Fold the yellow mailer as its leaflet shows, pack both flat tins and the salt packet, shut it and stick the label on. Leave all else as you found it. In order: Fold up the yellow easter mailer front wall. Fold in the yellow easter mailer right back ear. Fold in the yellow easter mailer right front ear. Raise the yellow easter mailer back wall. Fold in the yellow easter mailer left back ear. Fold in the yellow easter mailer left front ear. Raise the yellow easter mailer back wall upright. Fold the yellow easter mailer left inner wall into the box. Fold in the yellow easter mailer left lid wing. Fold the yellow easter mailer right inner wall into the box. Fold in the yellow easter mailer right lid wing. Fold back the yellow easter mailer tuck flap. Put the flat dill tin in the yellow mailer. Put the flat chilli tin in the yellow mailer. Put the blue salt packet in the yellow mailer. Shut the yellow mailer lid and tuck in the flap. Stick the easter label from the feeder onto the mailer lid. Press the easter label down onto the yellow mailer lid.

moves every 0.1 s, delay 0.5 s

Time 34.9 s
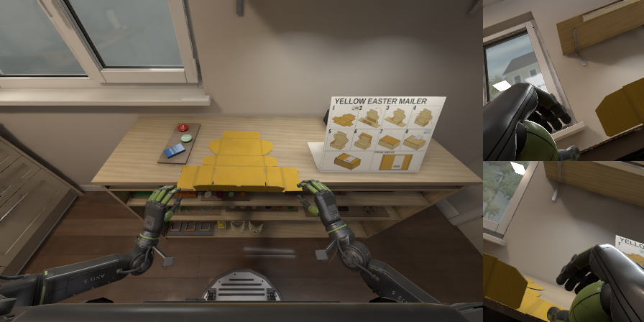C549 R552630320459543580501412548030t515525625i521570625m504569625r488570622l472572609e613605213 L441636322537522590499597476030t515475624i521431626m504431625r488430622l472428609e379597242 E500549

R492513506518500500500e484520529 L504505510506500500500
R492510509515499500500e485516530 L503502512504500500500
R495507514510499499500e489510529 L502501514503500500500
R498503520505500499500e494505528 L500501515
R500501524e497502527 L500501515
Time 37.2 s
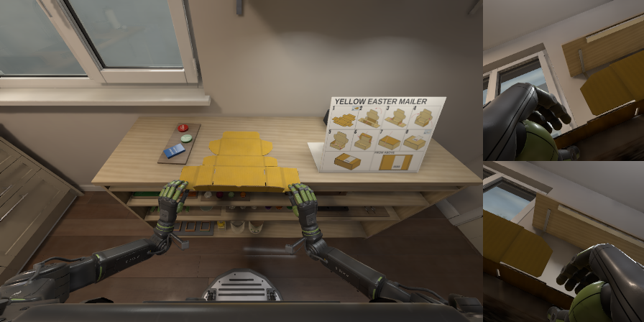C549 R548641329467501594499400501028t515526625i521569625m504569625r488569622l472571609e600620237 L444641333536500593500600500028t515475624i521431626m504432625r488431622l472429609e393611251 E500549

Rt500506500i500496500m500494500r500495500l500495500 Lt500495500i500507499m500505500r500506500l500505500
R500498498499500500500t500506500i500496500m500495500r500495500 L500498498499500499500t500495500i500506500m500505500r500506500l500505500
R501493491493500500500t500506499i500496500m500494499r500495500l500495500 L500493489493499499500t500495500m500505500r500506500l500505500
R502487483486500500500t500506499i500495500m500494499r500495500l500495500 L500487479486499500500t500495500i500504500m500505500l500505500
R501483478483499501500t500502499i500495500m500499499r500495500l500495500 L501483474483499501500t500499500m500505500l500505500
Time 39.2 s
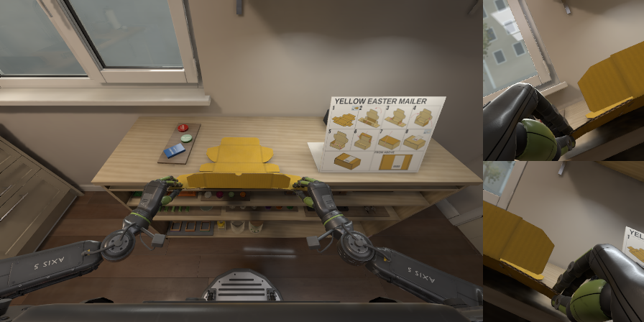C549 R548622323466570563500434575000t515541625i521554625m504554625r488552621l472551609e626589232 L444624324534570562500566425000t515462625i522448626m504448624r487449621l473451609e368574241 E500549

R501491514480500500500 L499491514480499500500
R501492515480500500500 L499492514480500501500
R500492516481500500500 L500494516480500500500
R500493518481500501500 L500494518480500500500t502470486i497516493r500502499e508500529
R500493519481500501500 L500495518481500500500e510499531
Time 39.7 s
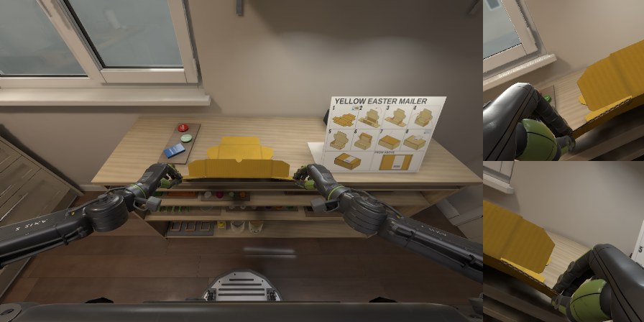C549 R548617328466587535501463593000t515541625i521554625m505554625r488552622l472551609e628581246 L445618330534587536500538407000t514461624i517448626m504448624r488449621l473451609e368569246 E500549

R500494519481500500500 L500495518481500500500
R499494519481500500500 L501495518481500500500i493513494m500504498
R499494520481500500500 L501495520481501499500
R500499524481501500500 L500499524481501499500i493515493
R500504529481501500500 L500505529481500500500
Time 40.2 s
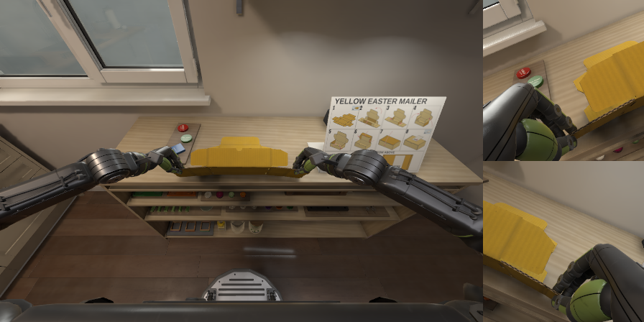C549 R548614335466594507501492600000t515541625i521554625m505554625r488552622l472551609e625581258 L444615337534594507501507400000t516462625i525450626m504448624r488449621l473451609e370569256 E500549

R500510534482500500500 L500511533482499500500
R500515535483500500500i499487494 L501516535482500500500
R500523533484501500500 L501523533483500501500
R500528530485501500500 L501529529484500501500
R500524519489500499500 L502525518489500501500i493516492
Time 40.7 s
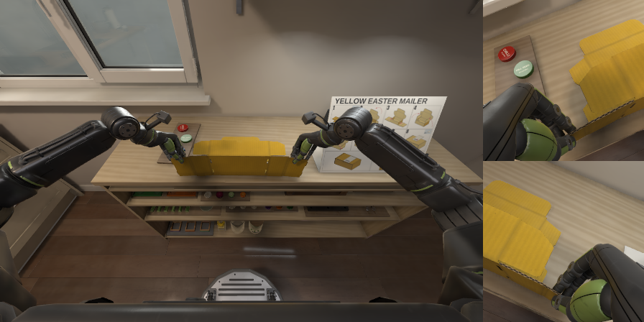C549 R548612346466591475501527596000t515541625i521553625m505553625r488552622l472551609e614582276 L444613348534590474500473404000t515461625i524449626m504448624r487448621l473451609e379569274 E500549

R499510507t502527487i499484494m500492496l501499500 L501508507
R500503498500501499500 Lt502472487i494518491r501506498l502501500
L500500497
hold
hold
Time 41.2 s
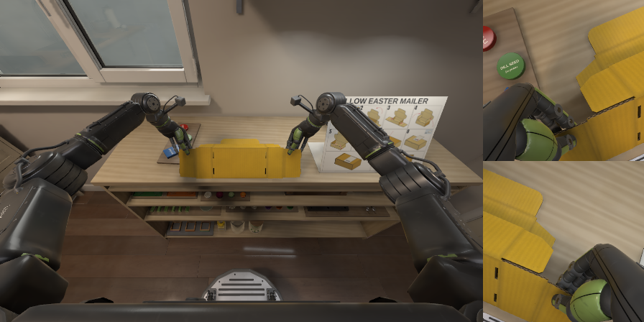C549 R548621363466578447500556583000t516542624i520555625m505553625r488552621l472551609e592579296 L444622364534577446499443418000t516461624i526449626m504447625r487447622l472450609e403571296 E500549

hold
R500503498
Lm501506497r501507497l504501499
hold
hold
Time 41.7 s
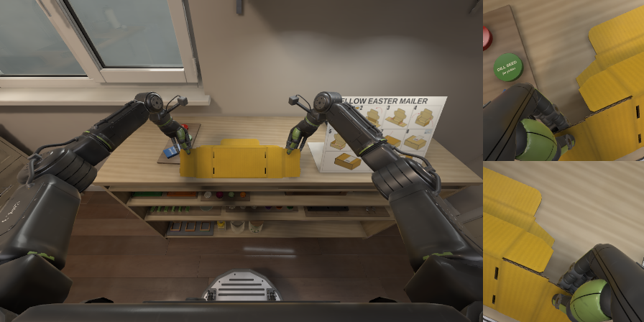C549 R548621364466578447500557583000t515542624i519555626m504553625r488551621l472551609e591579298 L445622365534578447499444417000t515460624i520448626m504447625r487447622l471451610e404571298 E500549

Rt501526487i501483492l500499499
hold
hold
hold
Ri496485493
R499499494504500500500 L499499494504499500500
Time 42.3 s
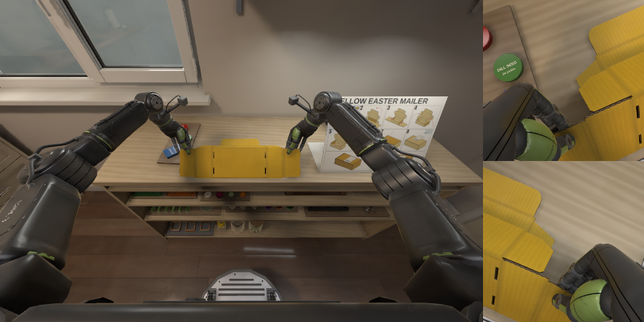C549 R548621364466578447500556583000t515542624i519555626m504553625r488551621l472551609e591579298 L445622365534578447499444417000t515460624i520448626m504447625r487448622l472451609e404571298 E500549

R499491484510500500500e526505481 L499491485510499500500
R500486475515501500500t501526488i500483492l502498500e537505472 L499485476515499501500t503474488m500505498
R500483471518501500500 L499482471518499501500
R501484472518501500500 L500484471519499500500
R500489476518500500500t500526488i498483493m501492495r500499500l500499500 L500489475518499499500e470496466
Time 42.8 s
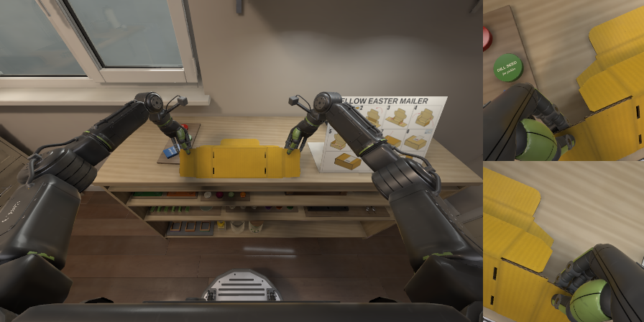C549 R548621363466578447500556583000t516542624i521555625m504553625r488551621l472551609e592579297 L445622365534578447499444417000t515460624i519448626m504447625r487448622l472451609e402571296 E500549

R500493479518500500500 L500493479518500499500
R500494480518500500500 L500494480518500500500
R501495479518500500500 L500495479518500500500
R501496479518500500500 L500496479518500499500
R501498480517500500500 L500498480518500499500
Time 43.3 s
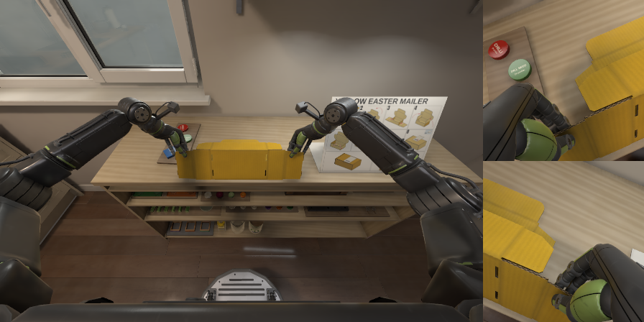C549 R548614352466590472501530595000t516542624i522555625m504553625r488551621l473550609e611581281 L445615354533590472500470405000t515460624i519448626m504447625r487448622l472452609e383570279 E500549

R500502483517500500500 L499501483518500500500
R500504485518500500500 L499504485518500500500
R500506485518500500500 L499506485517499500500t501474488i500521490
R500508485517500500500 L500508485517499499500
R500509485517500500500 L500510486517500499500
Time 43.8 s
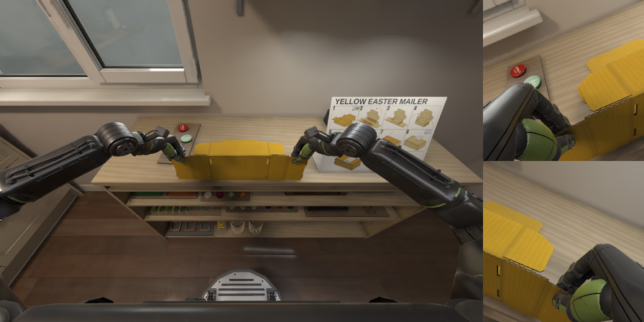C549 R548612344467594501501499600000t515542624i519555626m505553625r488552622l472550609e620582267 L445613345534594500500500400000t515460624i519448626m504448625r487449622l472452609e374570265 E500549

R500511486517500500500t500525488i500482492r500498499l500500499 L500511486517500500500
R500512487517500500500 L500512487517500500500
R500513489517500500500 L500513489518500500500
R500513489517501500500t500524489i503481491e494521472 L500513490518499500500r501503499
R500512491518501500500e490525471 L500512491518499499500e503516493
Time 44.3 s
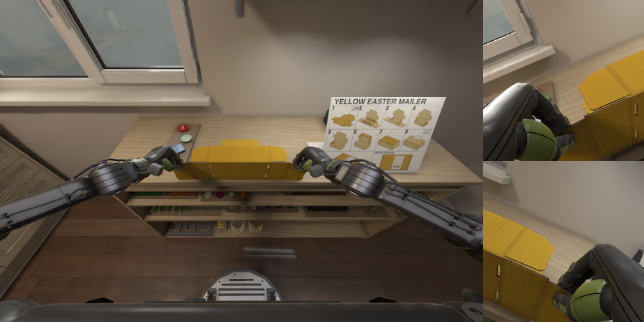C549 R548614337466587535501463593000t515543624i519555626m505553625r488551622l472550609e626583250 L444614338534587535500537407000t515460624i520447626m504448625r487450621l472452609e369571250 E500549

R499510492519500500500e485529469 L500511492518500499500
R500512493518500500500t499527487i494488494m500493496l501499500e479533468 L501512494518500499500
R501515496518501500500i492491496m500494497l502498500e475534472 L501514497518499499500i499521490m501503498l500500499
R501518500518501500500e478528485 L500516499519499500500
R501518502518501500500t501526488i496484493l503498499e485519500 L499517501519499500500
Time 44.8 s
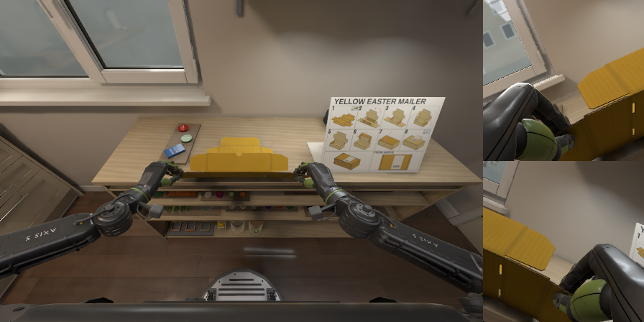C549 R548617330466571561501435576000t516542624i523555626m505553625r487551621l472550608e625591235 L444618331534571561500565424000t515460624i520447626m504448625r487450621l474451609e369576242 E500549

R501517502518500500500 L499517502518500500500
R501517502518500500500 L500517502518500500500l499499500
R501517502519500500500i500483492m500492496l500499499 L500516501518500500500
R501517502519500500500 L500517501518500500500
R501519503518500500500 L500519502518499500500
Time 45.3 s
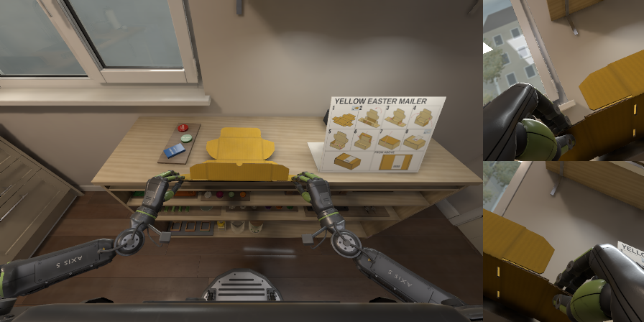C549 R548624328467547582501414550000t514542624i522556626m504553625r487552622l473550609e615605225 L444624330534547582500587450000t515460624i522448626m505448624r487450622l474451608e374589241 E500549

R500524505518500500500 L500524504518499500500
R500525505516500500500i497485493m501493497l500499500e475518527 L500525504515500500500
R500515503509500500500e486509519 L500516502508500500500
L500505501
hold
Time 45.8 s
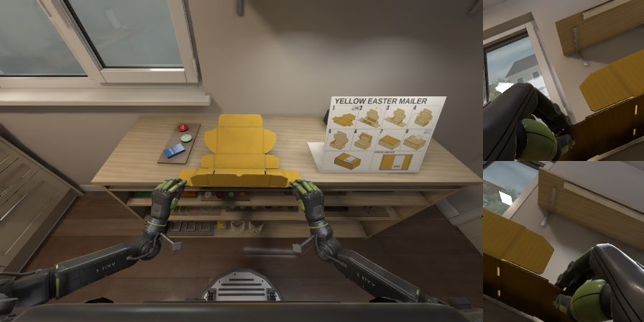C549 R548631329466520592500402521000t515542624i522554625m503553625r487552622l473550609e609612230 L444632330535520592500598479000t515460624i522448626m505448624r487449622l473450608e382602243 E500549

hold
Rt501517493i499490496m501495498r501498499 L500499500500500500500t500483493i498513494m500502499r501503499
Rt500504498i500498499m500499499r500499500l500499500 Lt500496499i499503499m500501500r500501500
Rt500498500i500502500m500502500r500502500l500502500 Lt500501500i500498500m500498500r500498500l500498500
Rt500497500i500504500m500504500r500504500l501503500 Lt500503500i501496500m500496500r500496500l500496500
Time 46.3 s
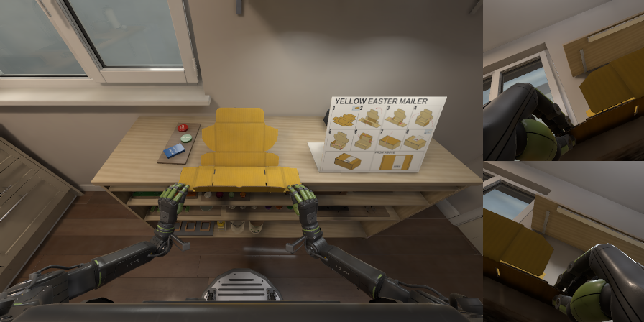C549 R548639330466500594500400500000t514541624i521554625m503553625r487552622l473551609e600619238 L445640332534500594501600500000t515460624i522448626m505448624r487449622l473450608e393613247 E500549

Rt500493500i500507500m500507500r500507500l500507500 Lt500506500i501492500m500493500r500494500l500493500
Rt500479499i500519500m500515500r500515500l500524500 Lt500520499i500483499m500486500r499481499l499478501
Rt501470500i500524501m500525501r500527500l500531500 Lt500529500i499472500m500474501r500471500l499473502
Rt501464499i500536500m500529501r500533500l499532499 Lt500536500i499464500m500469502r501465500l500464499
Rt501467499i500530499m500540499r501535500l500527494 Lt500531500i499467500m500466502r501470501l499470495
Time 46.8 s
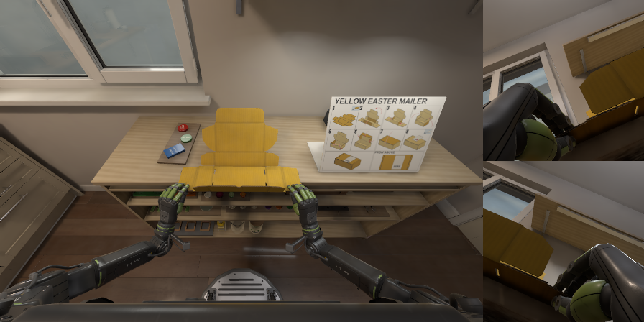C549 R548639330466500594500400500001t514539624i521555625m503555625r487553622l473552609e600619238 L445640332534500594501600500001t515462625i522447626m505446625r487448622l473449608e393613248 E500549

Rt500468493i500532493m500534495r501528497l499527489 Lt500519499r501480499l500481494
Rt500480494 Lt500510498m499484498r500487499l501491496
Rt500489495m501511496r500513495l500512493 Li500496499r500492499l501493496
Rt502497498r500509497
Rl500503497
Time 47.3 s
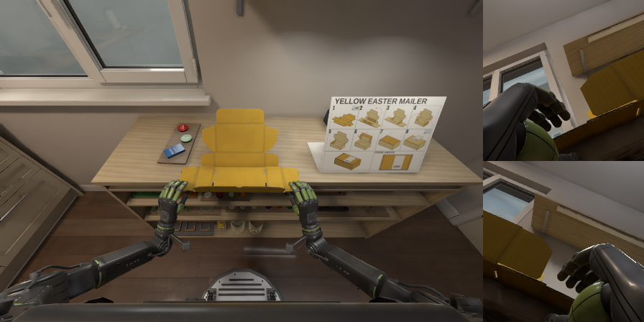C549 R548639330466500594500400500066t515505625i521589626m504584626r487586622l472588609e600619238 L445640332534500594501600500067t515496625i521412627m505416626r487413623l471413610e393613248 E500549

hold
hold
Rl499503498
Rt498500500l499502498
R500499498l499503498 L500499497
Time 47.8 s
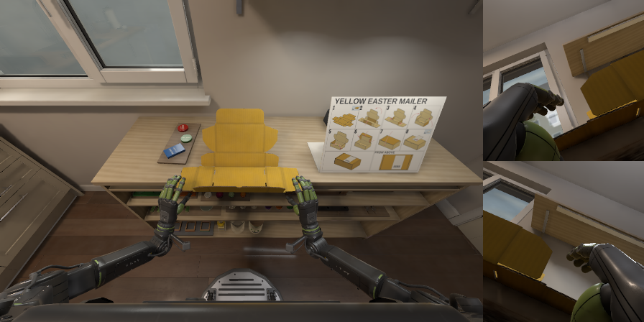C549 R548639330466500594500400500096t516480619i521614619m504614621r488612618l472610599e600619238 L445640332534500594501600500096t515511623i521396625m504395625r488395622l472399604e393613248 E500549

R500499492 L500499492
R500499485 L500499486
R500499477 L499498479
R500496475498501500500 L498496477498501500500
R503489482491501500500 L496489483491501500500
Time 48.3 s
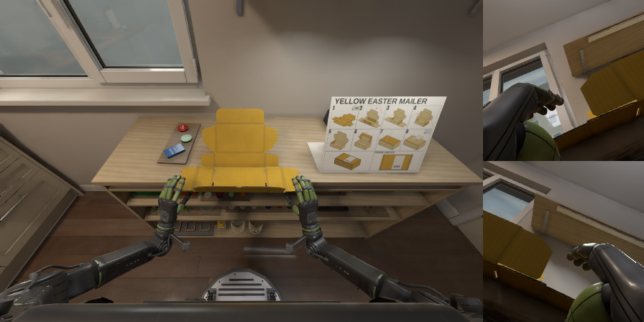C549 R548639330466500594500400500096t517480618i521614619m504615621r488615617l472611598e600619238 L445640332534500594501600500096t515511623i521396625m504395625r488395622l473399604e393613247 E500549

R506482491484500500500 L495482491485500500500
R507479494482500500500 L494479495482500500500
R507480494481500501500 L494479496481500500500
R507480495481500501500 L494479495481500500500
R506480497481499500500 L495479498482501501500
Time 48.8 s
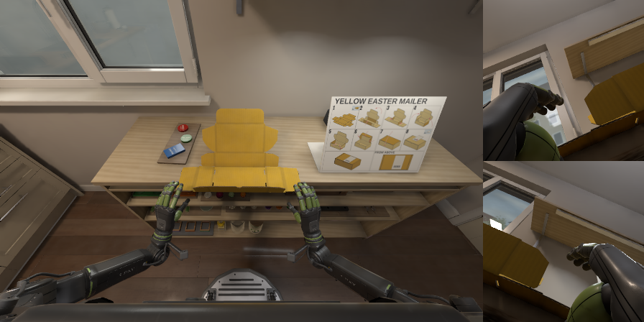C549 R548638321467503594500400503096t516480619i521614619m504615621r488615617l472612597e606615231 L444639323535503594500600497096t515511623i521396625m504395625r488395622l473399604e387608242 E500549

R504484504482497500500 L499480507482502503500
R503489511483494500500 L504481515482503504500
R503491515483493500500 L506482520483504505500
R503491515482494500500 L506482521483504505500
R502491515482494500500 L506482521482503505500
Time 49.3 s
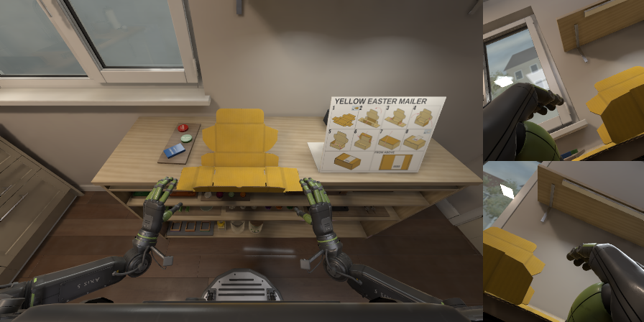C549 R552629318467535588501407538096t516480619i521614619m504615621r488615617l472612597e620598225 L440630320534535587500593463096t515511623i521396625m504395625r488395622l473399604e373588237 E500549

R502491514483494500500 L506483519483503505500
R502492512485494501500 L505485516485503504500
R501493510486495501500 L504487515486502504500
R502494510487496500500 L504488514487502504500
R502494510488496500500 L504488513488503503500
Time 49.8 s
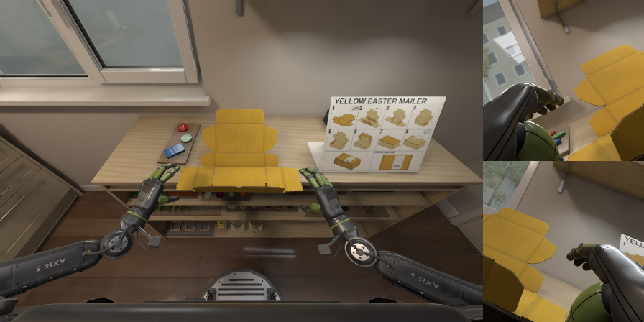C549 R553625323459562567495425566096t516480619i521614619m504615621r488615617l472612597e628583231 L442621328535564569490575435096t515511623i521396625m504395625r488395622l473399604e368574240 E500549

R501494510489496500500 L504489513488502503500
R501495509489496500500 L506490510489501503500
R501495508490497500500 L510494502490500504500e503495518
R502494507491497500500 L513497495491499505500
R501494507491497501500 L515496492492499505500
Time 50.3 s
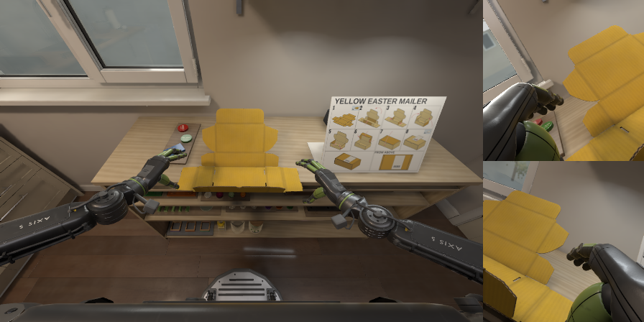C549 R553622328453577543487445583096t516480619i521614619m504615621r488615617l472612597e631573239 L445614336532582547482555418096t515511623i521396625m504395625r488395622l473399604e368570246 E500549

R500495508491497501500 L516497491492499504500
R499497511491497501500 L517497492491498504500
R498499513490497501500 L517497492491498505500
R497500515490496502500 L517496492491498505500
R496503520490496502500e491501527 L519496491490498506500
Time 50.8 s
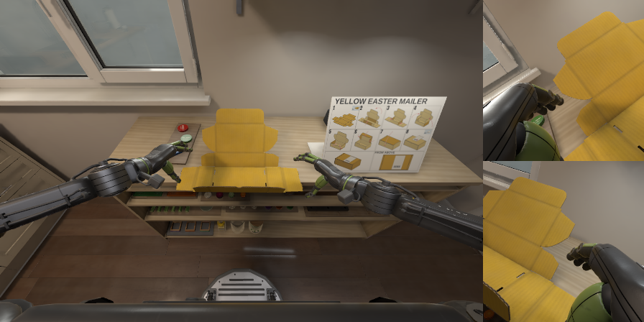C549 R554620332450583525481462590096t516480619i521614619m504615621r488615617l472612597e632565246 L450611338527591531478537410096t515511623i521396625m504395625r488395622l473399604e370568256 E500549

R493508527489497504500e487513531 L522496489489498506500
R490512531487497505500 L524496488488498507500
R489513537486496506500 L527496488487497508500
R488514538485496507500 L530496487485496508500
R492508524490498505500 L531496486484496509500
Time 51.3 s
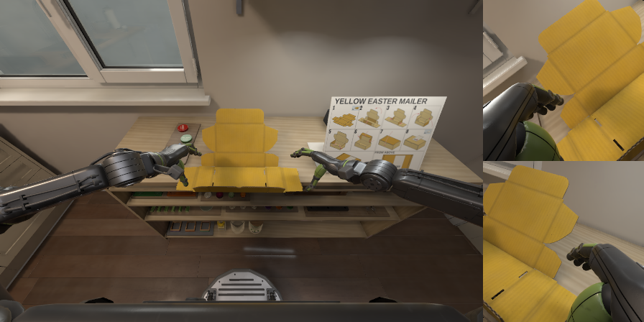C549 R553620339447585506476478594096t516480619i521614619m504615621r488615617l472612597e629561258 L459610333518597516478519404096t515511623i521396625m504395625r488395622l473399604e377571269 E500549

R497501508 L530498488484497509500e545492539
L530510502483499507500
L528524517483500504500
L523533524484500502500
L518536522488500502500
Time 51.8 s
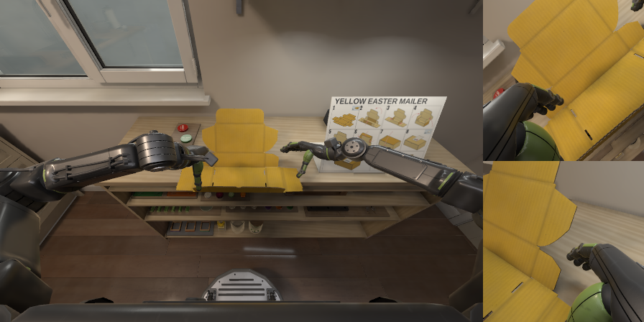C549 R546627355439577481470500595096t516480619i521614619m504615621r488615617l472612597e617572277 L473609325504600491483492402096t515511623i521396625m504395625r488395622l473399604e395571291 E500549

L512534516493500501500
L506530508497500500500
L501521503
L499514500
L498511500
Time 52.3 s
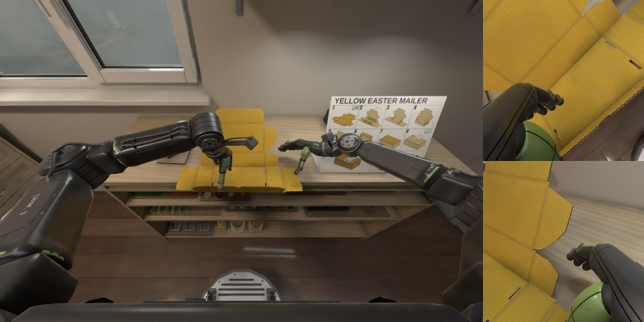C549 R546627356439577481470500595096t516480619i521614619m504615621r488615617l472612597e617571277 L487619330494592461487461409096t515511623i521396625m504395625r488395622l473399604e415574303 E500549

L498511499500500500500
hold
L498509497m501495501
hold
Li500498499m501493501
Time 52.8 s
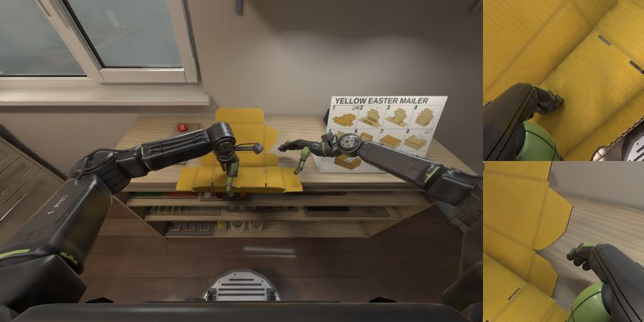C549 R546627356439577481470500595096t516480619i521614619m504615621r488615617l472612597e617571277 L490630333493590457487457411096t515511623i521396625m504395625r488395622l473399604e418578303 E500549

Lt500497501i500497499m501492501
Li500496499m501491501
Lt500496502m501490501
Li500496499m501489501
R498499500 Lt501495502i500499500m501488500
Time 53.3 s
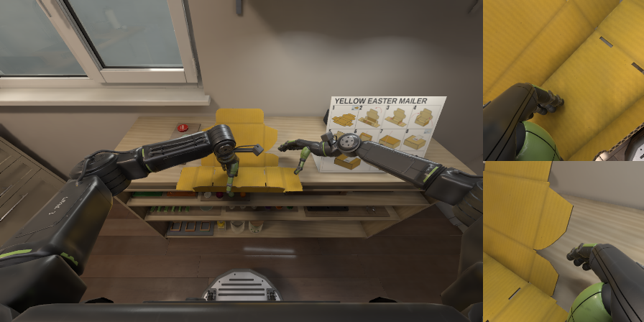C549 R546627357439577481470500595096t516480619i521614619m504615621r488615617l472612597e617572278 L490631335494591460487459410096t515514622i521398625m504399625r488395622l473399604e418579303 E500549

Lt501493502m501487499
R499499500 Lm501486499
Lt501493502m501485498
R495502499500496500500 Lt501492503m501484498
R486509499500491500500
R483511495500492500500 L498509497t501492503m502484498
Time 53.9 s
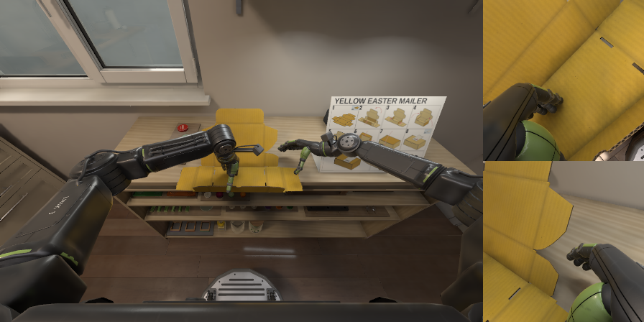C549 R546627357439577481470500595096t516480619i521614619m504615621r488615617l472612597e617572278 L490631335493591460487460410096t515514622i521394624m504399626r488395622l473399604e418579303 E500549

R488507487500497500500 Lm502483498
R493502480500503500500
R495500475500505500500e514487486 Lm501482497
R494499474500504500500i500499501e512487488 Lm501481497
R492499475 Lt500496501
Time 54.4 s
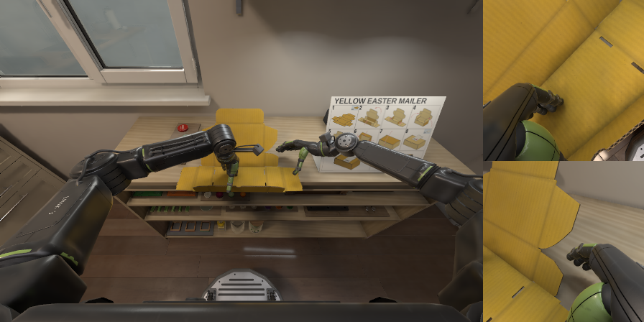C549 R544629357440577477464500593096t516480619i521614619m504615621r488615617l472612597e615574280 L490631335493591460487459410096t515512623i521396625m504398626r488395622l473399604e418579304 E500549

R489501476500502500500 Lm502481497
R487500478500505500500i500497502 Lt500497501m502480496
R487500480499507499500 L498509498496500500500t500499501
R487500483499507500500i501496502e503491498 Lt500499500m502479495
R488500484499507501500i502494502 Lt500499500m502479495
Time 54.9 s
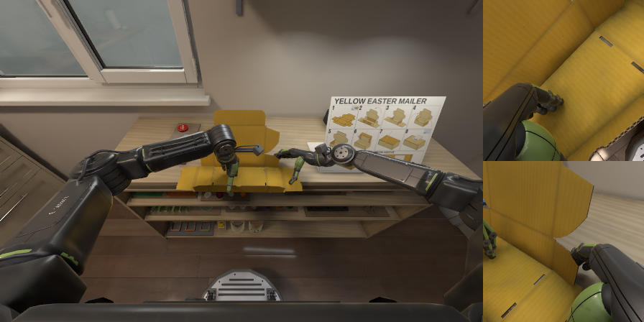C549 R539631345439577479467500594096t515480619i521616619m504615621r488615617l472612597e620570274 L490631335493591460487459410096t515509624i521396625m504397626r488395622l473399604e418579303 E500549

R489500486500506501500i503491504 Lt500499500m501478495
Ri504491504 Lt500501500m501477495
R497499499i503495502 L498509498m501477495
Lt500502500m501477495
Ri501498500 Lt500502500
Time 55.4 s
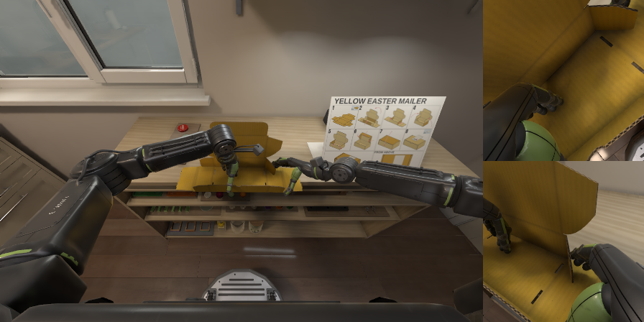C549 R534631335438577486478500598096t515480619i518620617m504615621r488615617l472612597e623566271 L490631335493591460487459410096t515509624i521396625m504398626r488395622l473399604e418579303 E500549

Ri500500499 Lm501476495
Ri500501499
R499501502i500502500
Ri500502500 Lm501476494
Ri499502500
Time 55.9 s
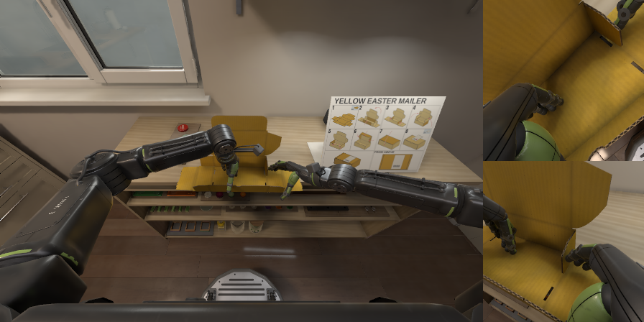C549 R532630332437576489482500598096t515480619i522610621m504615621r488615617l472612597e623568270 L490631335493591460487459410096t515511624i521396625m504397625r488395622l472398604e418579304 E500549

hold
hold
Ri500501500 Lm501476493
Lm501475493
hold
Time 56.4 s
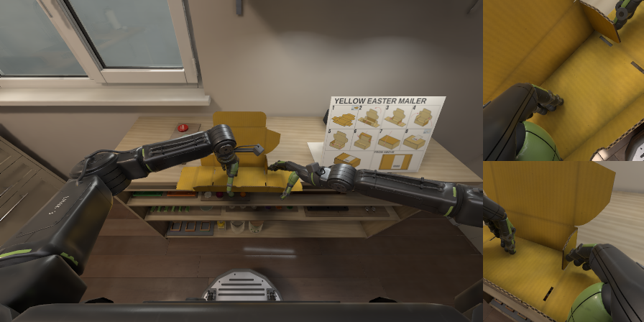C549 R532631333437577489482500598096t515480619i522612620m504615621r488615617l472612597e623568270 L490631335493591460487459410096t515511623i521396625m504396625r488395622l472398604e418579304 E500549

Ri500500499
Ri500499499
hold
hold
hold
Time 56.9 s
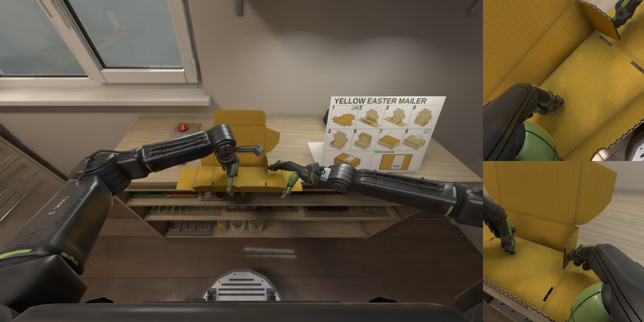C549 R532631333437577489482500598096t515480619i521614620m504615621r488615617l472612597e623568270 L490631335493591460487459410096t515511623i521396625m504396625r488395622l472398603e418579304 E500549

Ri501499501
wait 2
Ri501499501
hold
Rt500502501i501498501m500497501r500497502l500498501
R499500504t500511505i500488506m500487504r500487504l500490507
R498500509
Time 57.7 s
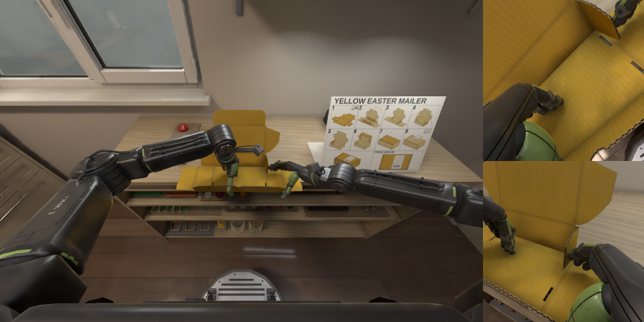C549 R532631333437577489482500598096t515480619i521614619m504615621r488615617l472612597e623568270 L490631335493591460487459410096t515511623i521396625m504396625r488395622l472398603e418579304 E500549

R498500512t500510505i500488505m500489503r500488502l500490506
R498500512t500506502i500489501m500493501r500493501l501491505
R498500512t500494497i500494500m500494500r500494500e494494511
R497500512500499500500i500496500m500495500r500494500l500497502 Lm502475493
R497500510500500499500i500496500m500495500l500497501
R497501506500502499500t500513505m500498501r500495500l500496502 Lm502477494
R496501504500503500500t500526507i500491501m500497500
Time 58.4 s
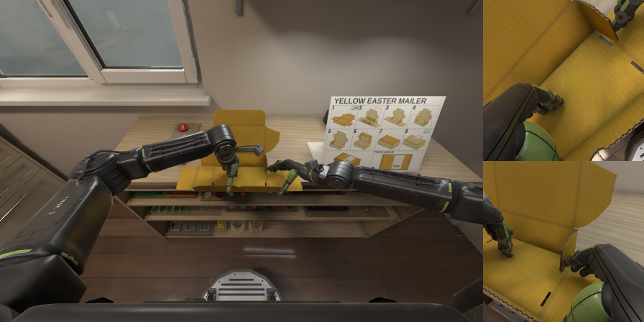C549 R531631336437576489482500598096t515490623i521601626m504601625r488601621l472601604e621568273 L490631335493591460487459410096t515511623i521396625m504396625r488395622l472398603e418579304 E500549

R496501504499504500500t501536507i500487501m500494500
R496500505499504500500t501530503i500488501 Lm502478495
R497500505500503500500t502524499i500489500m500493500r499497500l500498501
R495500504500504500500t502517497i500493499m500495500r499496500l500496501
R494500504500507500500t504512496i500494498m500494499r500493500l500493501 Lm502482496
